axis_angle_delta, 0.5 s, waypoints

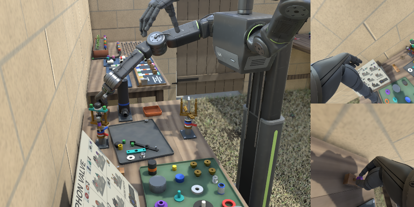R 666 -282 904, -15 -14 -98, 71 -71 0, 2, tips 13 29 104, 13 50 105, 5 37 58, -8 34 52, -17 33 47. L 542 340 1389, 0 0 -100, -100 0 0, 81, tips 13 10 103, 18 -89 104, 3 -90 105, -11 -90 102, -24 -88 86. Base. Camera 785 1095 1522, -26 -88 -40, -96 29 -3

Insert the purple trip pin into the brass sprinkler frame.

right position: -0.1 0.0 4.8; rotation: 0.01 -0.01 1.00 1.0; gripper: 0.0; thumb: 0.1 0.7 -0.2; index: 0.1 -0.7 -0.2; middle: 0.0 0.0 -0.1; ring: 0.0 0.1 -0.2; little: 0.0 0.0 -0.1
left position: 0.0 0.0 0.0; rotation: 0.49 -0.87 -0.02 0.1
base: 0.0 0.0 0.0
